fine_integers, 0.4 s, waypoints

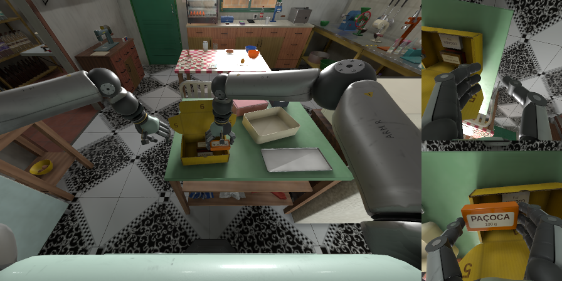R 581 -44 130, 5 0 -100, -8 100 -1, 95, tips 0 -59 145, 23 54 146, 0 54 147, -23 54 147. L 569 232 175, 20 -19 -96, -8 97 -21, 40, tips 0 30 145, 23 -28 147, 0 -28 147, -23 -27 147. Base. Head 0 49. Camera 134 1 661, 66 0 -75, 0 -100 0
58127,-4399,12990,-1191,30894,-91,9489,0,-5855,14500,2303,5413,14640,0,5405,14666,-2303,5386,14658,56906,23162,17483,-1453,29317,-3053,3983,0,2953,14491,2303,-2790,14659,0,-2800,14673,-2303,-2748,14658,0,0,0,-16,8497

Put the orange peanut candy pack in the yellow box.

57885,2465,11223,-1317,30815,-107,7981,0,-4840,14577,2303,4845,14678,0,4834,14707,-2303,4816,14688,56872,23205,17495,-1450,29315,-3055,4046,0,2995,14478,2303,-2804,14660,0,-2843,14672,-2303,-2784,14661,-9,12,6,-4,8495
